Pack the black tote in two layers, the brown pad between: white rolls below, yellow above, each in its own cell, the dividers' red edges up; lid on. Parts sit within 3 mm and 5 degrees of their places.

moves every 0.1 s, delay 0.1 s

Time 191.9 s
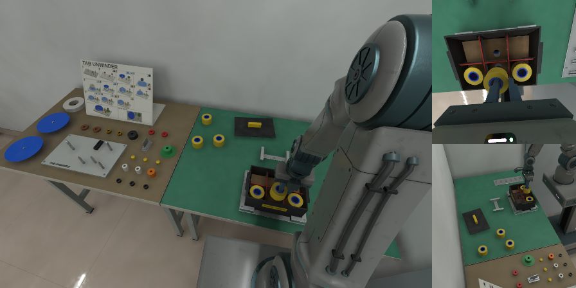C549 R561661332500600500597500477019e546525293

R500519500
R500517500
R500515499
R499512499
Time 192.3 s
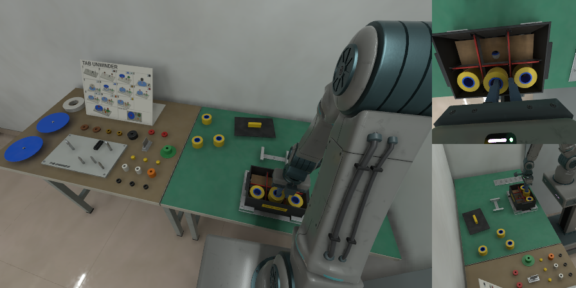C549 R561669332500600500597500477019e549529302

R500508500
R500505500
hold
R500501500
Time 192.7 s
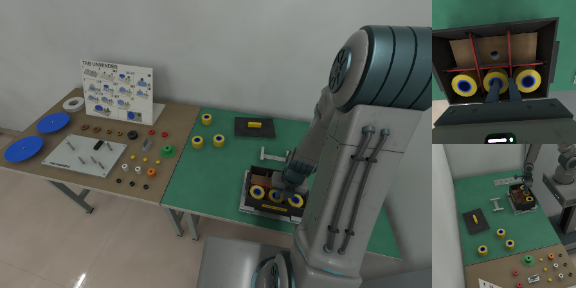C549 R561673332500600500597500477019e550531306

hold
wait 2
R500501500500500500510
R500502500500500500503
hold
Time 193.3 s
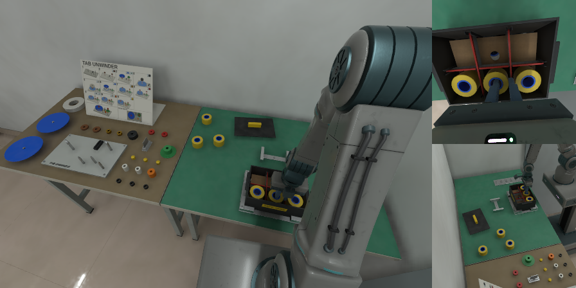C549 R561673332500600500597500477030e550531307

R500501500
R500501500
hold
R500497500
R499491500500500500505
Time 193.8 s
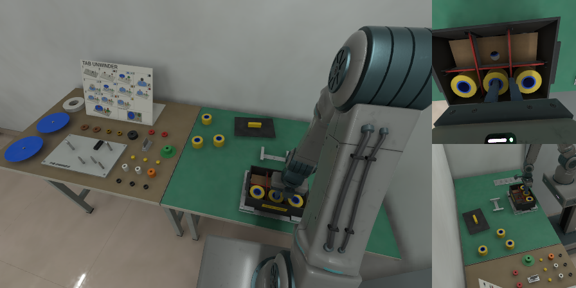C549 R561674332500600500597500477022e550531307

R498484502
R495480506
R486479515
R475481524
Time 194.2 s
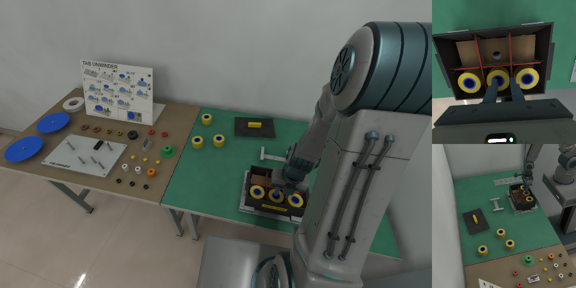C549 R560668334500600500597500477027e547528301

R465487534
R459495541
R456502544e474513523
R456505544e474516525
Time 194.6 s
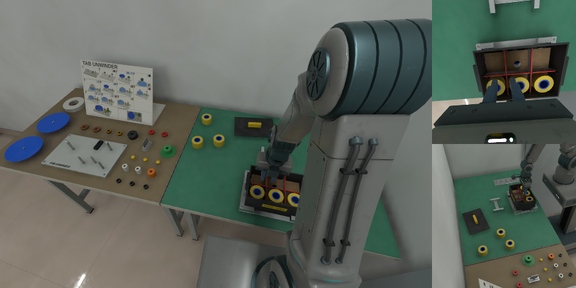C549 R546662348501600500597500477027e538529302

R455505544e475518525
R456506544e476520525
R456506544e476522525
R456506544500500501500e476524524
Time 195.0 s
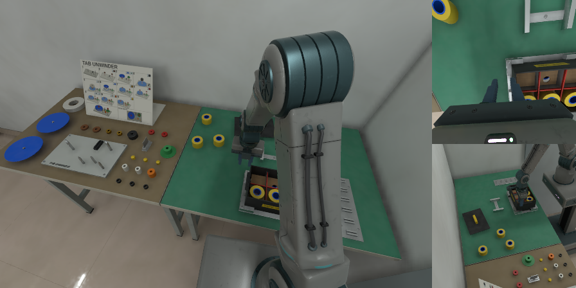C549 R527664367501600500597499477027e527536313

R456506544
R456506544
R456506544
R457506543
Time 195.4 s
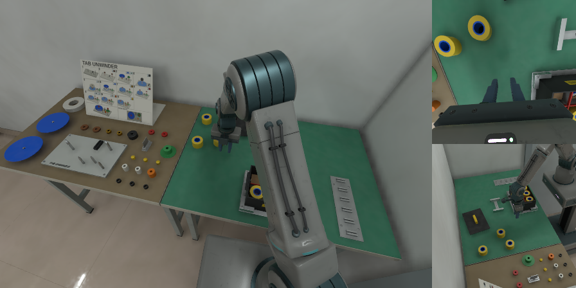C549 R508667386500600499597500477027e516548323

R461508539
R465509536
R470511530
R476513525
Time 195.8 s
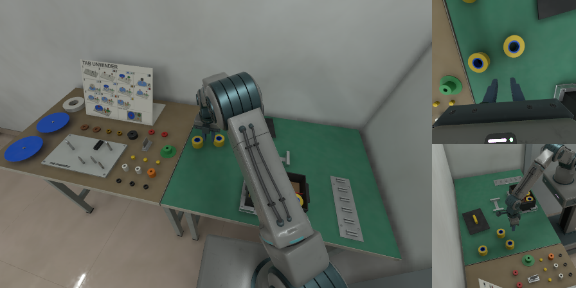C549 R491670404500600499597499477027e508563333

R483514519
R488514513
R493513507
R497510503
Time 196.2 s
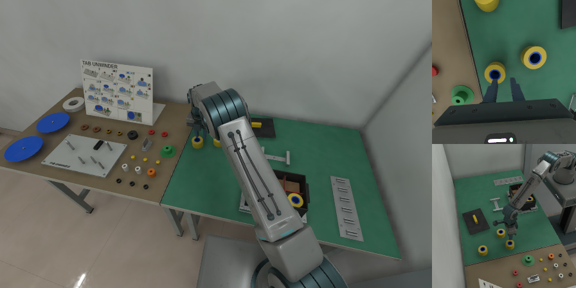C549 R482676412500600500597499477027e504576338

hold
R501501500
hold
hold
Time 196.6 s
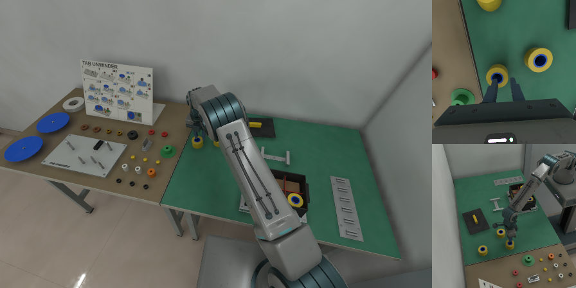C549 R481678413500600500597500477027e503578339

R500500500
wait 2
R501504500
R501508501
R501510501
R500509501
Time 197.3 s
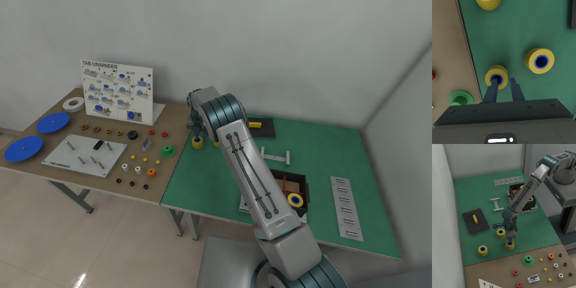C549 R482681413500600500597500478027e503579340

R500508500
R500508500
R500505500
hold
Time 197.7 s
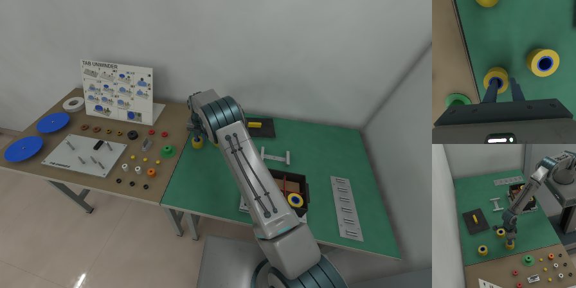C549 R482685413500600500597500478027e503582340

hold
R500500500500500500497
R500500500500500500496
hold
R500499500500500500497
